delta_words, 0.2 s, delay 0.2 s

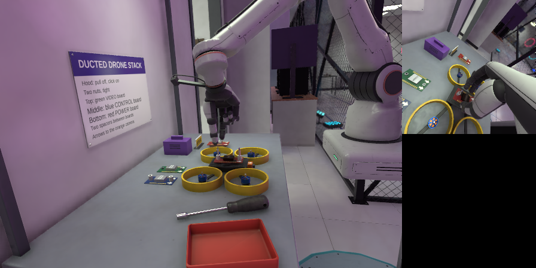R 40 216 802, -1 100 1, 27 -1 96, 38, tips 21 36 177, 34 96 178, 9 96 178, -14 57 94, -30 55 84. Base. Camera 1215, -2 25 97, 100 8 0

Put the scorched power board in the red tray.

R right 77 up 6 away 11 tipaway 1 cw 1 tipright 1 open 1t500500500i500500500m500500500r500500500l500500499 B500500500
